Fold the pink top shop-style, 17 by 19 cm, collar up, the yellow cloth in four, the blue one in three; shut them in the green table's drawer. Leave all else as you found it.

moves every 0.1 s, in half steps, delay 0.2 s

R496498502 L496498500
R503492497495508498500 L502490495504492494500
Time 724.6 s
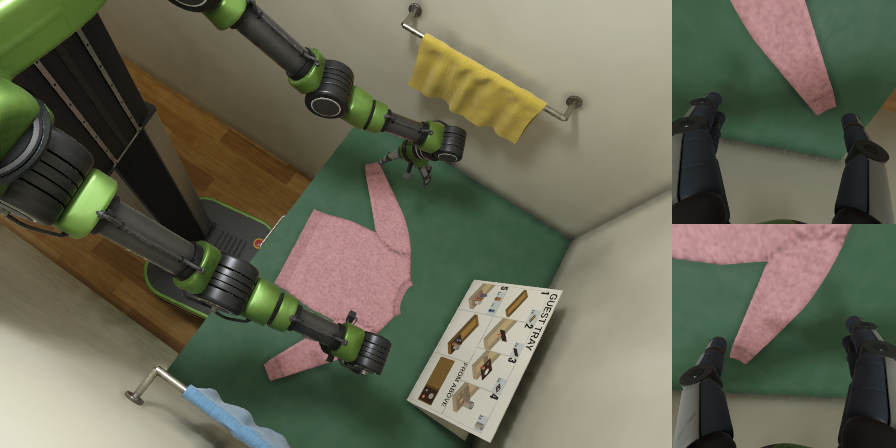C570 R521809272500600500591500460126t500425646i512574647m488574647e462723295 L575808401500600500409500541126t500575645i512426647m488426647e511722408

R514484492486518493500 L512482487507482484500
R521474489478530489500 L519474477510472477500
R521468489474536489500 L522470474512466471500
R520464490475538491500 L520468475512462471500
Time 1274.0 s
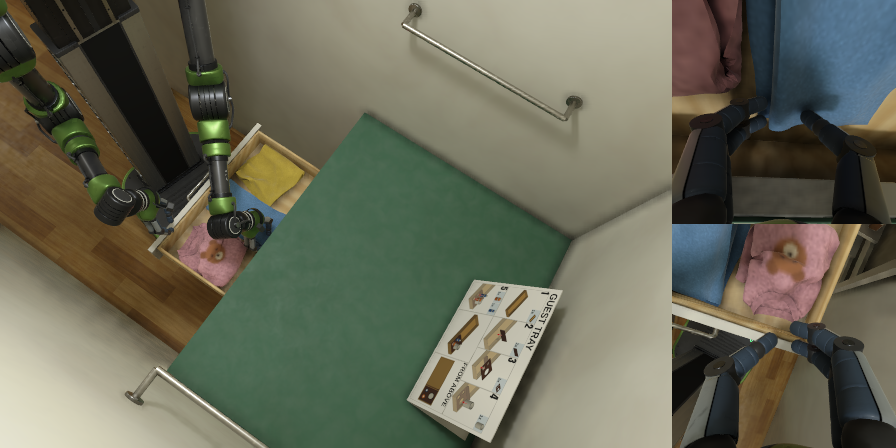C570 R401830361527595484486487402014t500484645i512515647m488515647e333782423 L468863362525596488552498585036t500527645i512474647m488474646e434771430

L497498497502500499500t500491497i500507498m500507498
L497498497t500499500i500501500m500501500
L496498495t500494498i500505499m500505499
Lt500502502i500500501m500500501
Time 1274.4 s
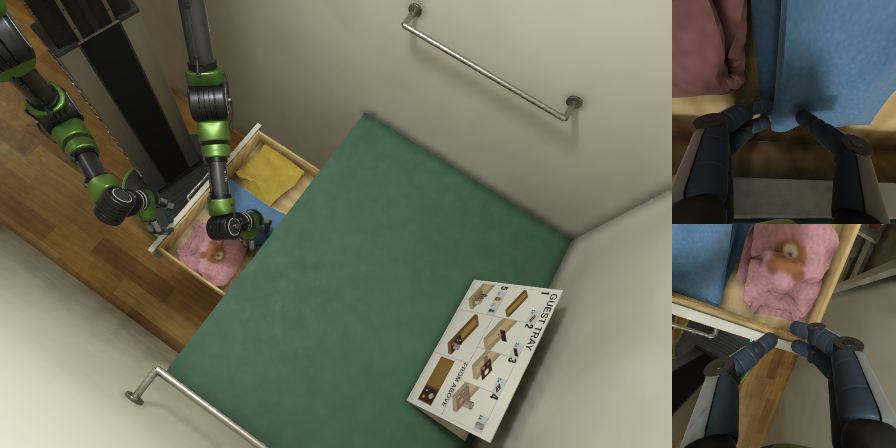C570 R401830361527595484486487402014t500484645i512515647m488515647e333782423 L468863361525596488552497585027t500522644i512478646m488477645e434771429

L495498498t500499500i500501500
L495498498t500492498i500506499m500506499
L497498497500498500500t500499501i500502501m500503501
Lt500495499i500505499m500505499
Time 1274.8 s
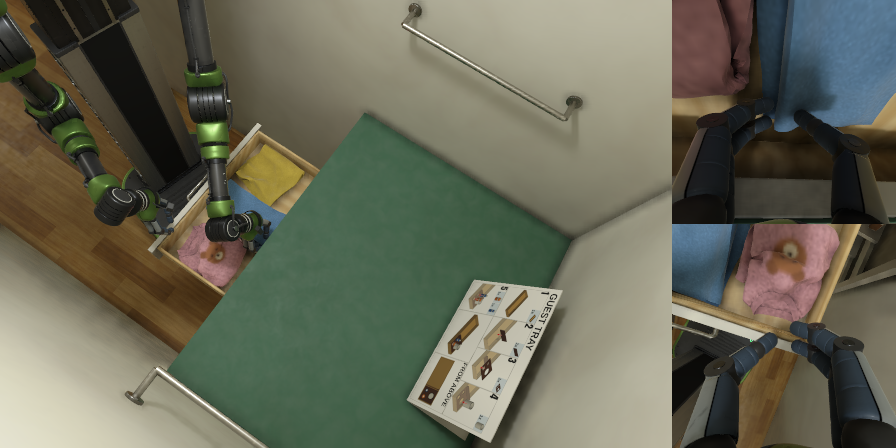C570 R401830361527595484486487402014t500484645i512515647m488515647e333782423 L467863360525596488552497585022t500519644i512481646m488480646e434769427

L499498498t500504502i500499501m500500501
Lt500496499i500504499m500503499
Lt500503502i500498501m500498501
Lm500499501
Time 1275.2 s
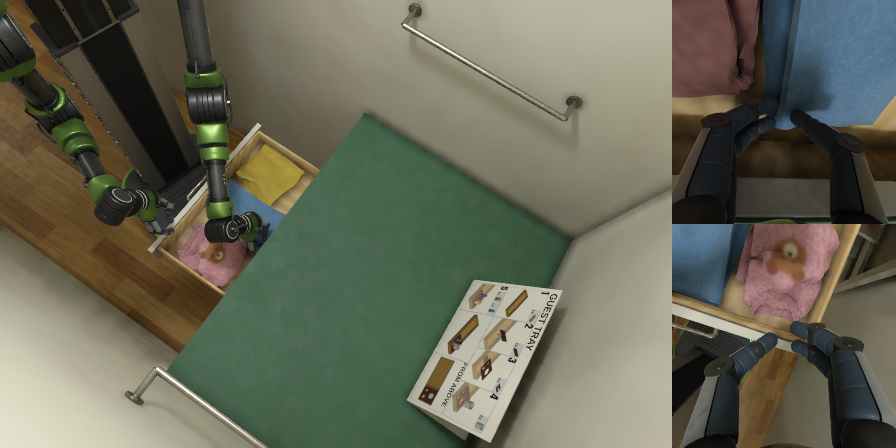C570 R401830361527595484486487402014t500484645i512515647m488515647e333782423 L467863360525596489551497586014t500515644i512485645m488484645e434769426

hold
hold
L499500503509498494500t500504500i500496500m500496500
L500498504515496490500t500504500i500496500
L500496506515496490500t500506500i500494500m500494500
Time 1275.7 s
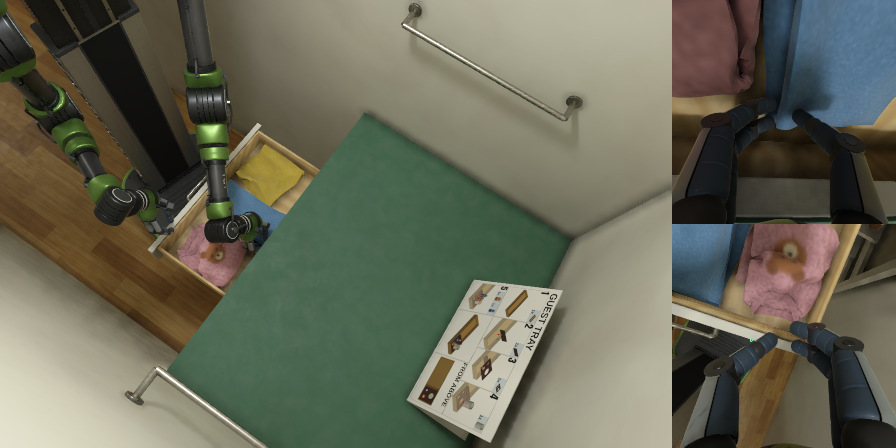C570 R401830361527595484486487402014t500484645i512515647m488515647e333782423 L467863359525596489551497586018t500518646i512483646m488483647e434768426

L504494509t500504500i500496500m500497500
L505496511t500506500i500494500m500494500
R499498503 L505496511498500501500t500504500i500496500m500496500
L505498513495502504500t500506500i500494500m500493500
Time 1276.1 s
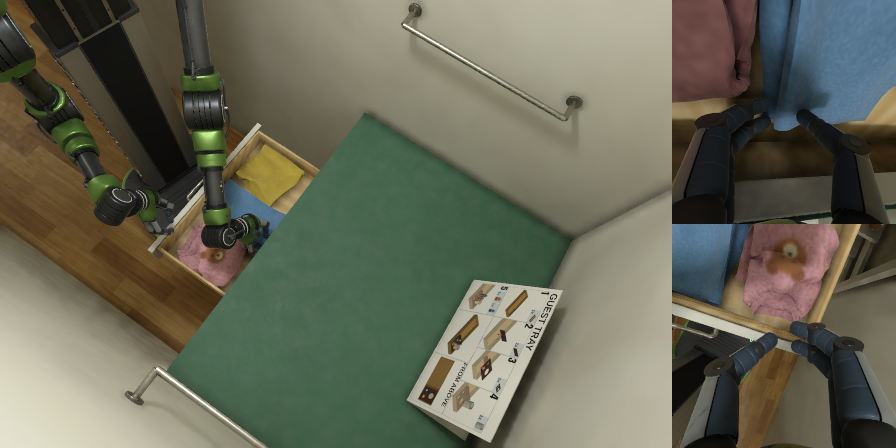C570 R401830361527595484486487402014t500484645i512515647m488515647e333782423 L467863360530595496549488586029t500523646i512478646m488478647e434762417

L505500513491502506500
L506502510488504507500m500497500
L505504507484504509500
L502504506484506509500
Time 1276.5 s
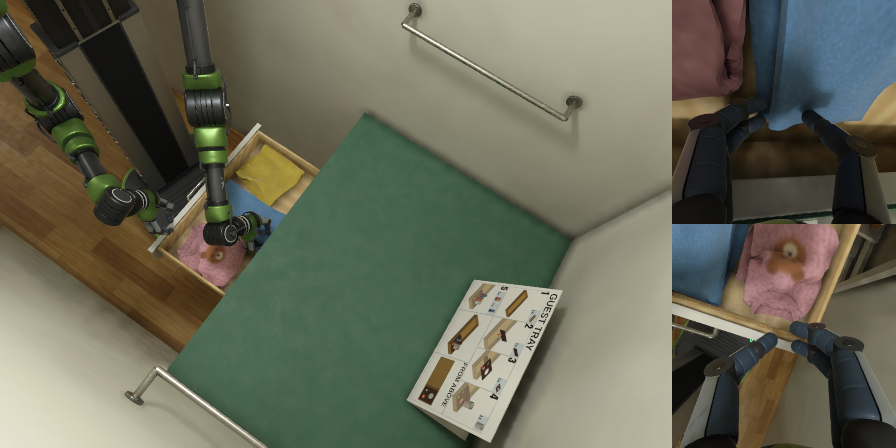C570 R400830361527595484486487402014t500484645i512515647m488515647e333782423 L468863362529596494550490586041t500529646i512472646m488471647e434766423

L502502504486504508500
hold
L501500502494502502500t500499500
L500498500t500495499i500503500m500503500
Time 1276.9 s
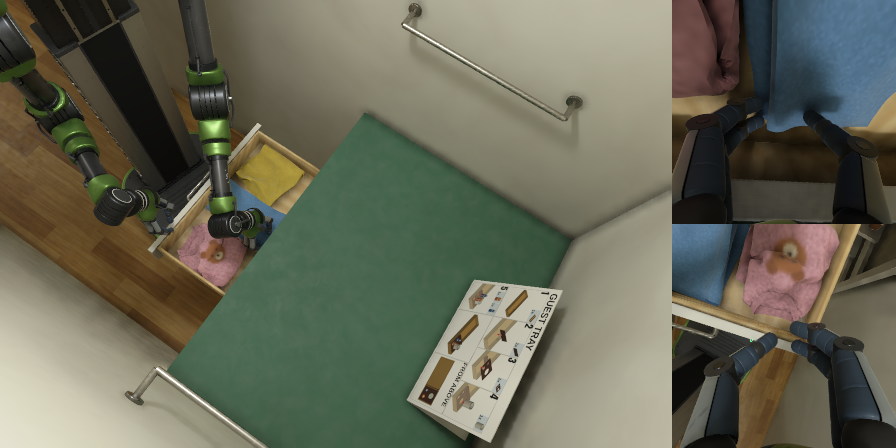C570 R400830361527595484486487402014t500484645i512515647m488515647e333782423 L469864362524596486552500585043t500531646i512471646m488471647e434772432

L497498499t500496500
L497498497t500495498i500504499m500504499
L497498497t500489497i500509498m500510498
L497498497t500499500i500501500m500501500
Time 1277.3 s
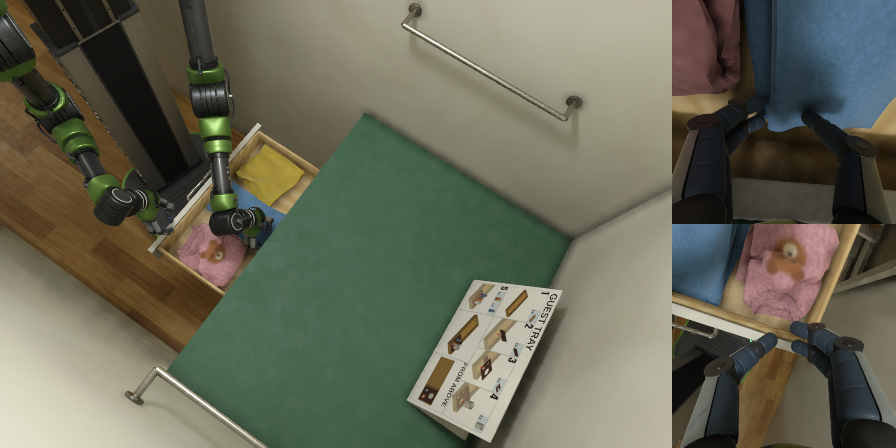C570 R400830361527595484486487402014t500484645i512515647m488515647e333782423 L469864362523596484553502585038t500527645i512472646m488472647e434773433

L497498497498500501500t500494499i500504499m500505499
L497500497t500502502i500500501m500501501
L497500497t500498500i500502500m500503500
L497498497t500491497i500508498m500508498
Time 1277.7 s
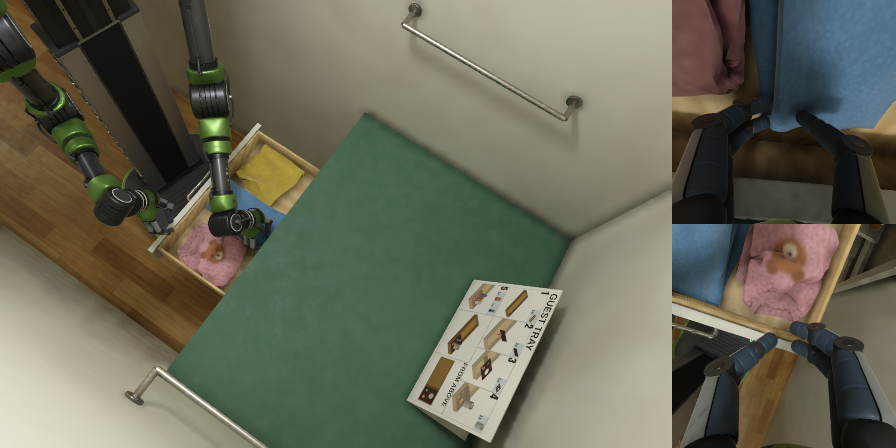C570 R400830361527595484486487402014t500484645i512515647m488515647e333782423 L468864361523596484553502585028t500522644i512477645m488477646e434773433

L496498495t500497501i500503501m500504501
L496498495498500501500i500502501m500502501
Lt500503502i500498501m500498501
Lt500494498i500505499m500505498
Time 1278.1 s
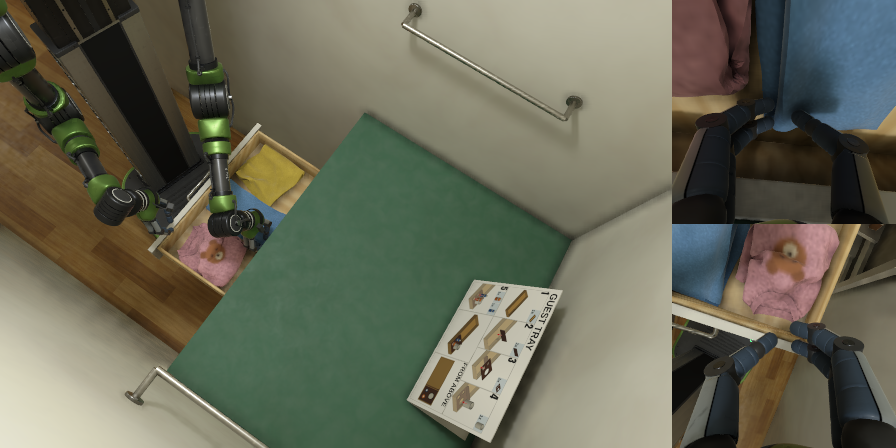C570 R400830361527595484486487402014t500484645i512515647m488515647e333782423 L467864360522596483553503585016t500516643i512482645m488483645e434772432

Lt500501500i500501500m500500501
Lt500501501i500501501m500500501
Lm500498501
hold
